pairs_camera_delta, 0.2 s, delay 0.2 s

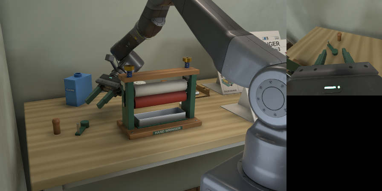R -171 24 982, -57 66 -48, -77 -22 60, 52. Base. Camera 1230, 0 -95 -32

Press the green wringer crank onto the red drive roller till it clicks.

position x=-3 y=+14 z=-2 rotation rx=+0.3 ry=-1.5 rz=-2.6
